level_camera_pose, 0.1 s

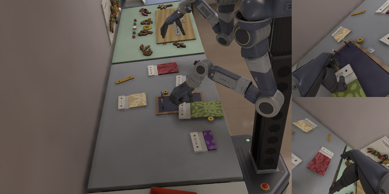R 56 751 1562, 0 100 0, -100 0 1, 96, tips 15 -12 123, 21 106 124, 4 106 125, -13 107 122, -28 104 102. L 52 908 1123, 4 100 2, 99 -4 -10, 21, tips 17 -22 106, 17 -72 107, 6 -44 74, -10 -40 66, -21 -39 60. Base. Camera 944, -8 60 80, 99 14 0
R514688641500600500400500501096t500500500i500500500m500500500r500500500l500500500 L513727531504600502599496490021t500500500i500500500m500500500r500500500l500500500 B500500500

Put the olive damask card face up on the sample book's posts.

L513727531504600502599496490020t499500500
